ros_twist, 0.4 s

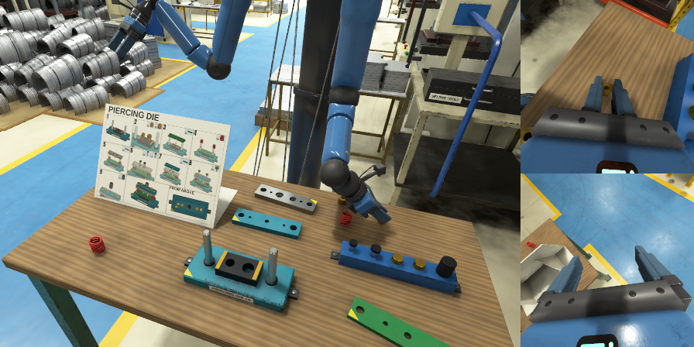R 403 -529 366, 70 -16 -69, -23 -97 0, 94. L 212 461 47, -50 56 -66, 75 66 -1, 21. Base. Camera 960 608 650, -63 -52 -57, -65 76 3

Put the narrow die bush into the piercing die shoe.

right_twist: {linear: {x: 0.000, y: 0.000, z: 0.000}, angular: {x: 0.00, y: 0.00, z: 0.00}}
right_gripper: {position: 0.094}
left_twist: {linear: {x: 0.210, y: -0.102, z: 0.054}, angular: {x: -0.53, y: -0.13, z: -0.87}}
left_gripper: {position: 0.000}
cmd_vel: {linear: {x: 0.000, y: 0.000}, angular: {z: 0.000}}
